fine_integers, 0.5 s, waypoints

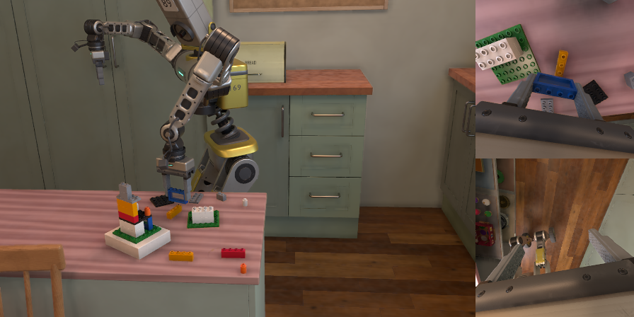R 389 -309 303, 0 0 -100, 0 -100 0, 110. L 233 409 67, -1 0 -100, 68 -73 0, 63. Base. Camera 484 1821 725, -28 -89 -36, -95 31 -3
38888,-30917,30349,-31413,8,1,11000,23286,40852,6661,29202,11570,-120,6276,0,0,0

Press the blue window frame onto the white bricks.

38870,-30922,30350,-31413,8,-3,11000,18823,43664,6332,26790,16458,-48,5279,-12,0,-2
